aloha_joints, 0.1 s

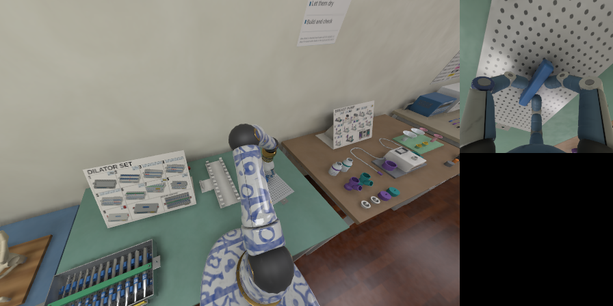R joints 4 56 -40 94 45 48 16, 487 -266 17, 0 0 -100, 18 -98 0, 30, tips 0 -23 133, 20 11 133, -20 12 132. Torso joints 580. Base. Camera 17 123 768, 67 -25 -70, -34 -94 0
[0.077, 0.972, -0.694, 1.639, 0.792, 0.834, 0.271, 0.21, 0.000, -0.023, 0.133, 0.020, 0.011, 0.133, -0.020, 0.012, 0.132, 0.580, 0.000, 0.000, 0.000]

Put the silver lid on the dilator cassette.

[0.086, 0.987, -0.680, 1.638, 0.804, 0.814, 0.263, 0.21, 0.000, -0.022, 0.133, 0.020, 0.011, 0.133, -0.019, 0.012, 0.132, 0.580, 0.000, 0.000, 0.000]
